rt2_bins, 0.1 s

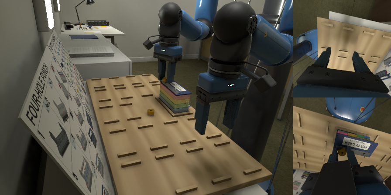R 337 -39 118, 0 0 -100, -42 91 0, 31. L 369 301 120, 0 0 -100, 100 0 0, 68. Base. Camera 667 635 372, -32 -85 -41, -94 34 3

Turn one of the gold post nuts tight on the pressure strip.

0 128 128 128 128 128 128 224 128 128 128 128 128 128 70 128 128 128
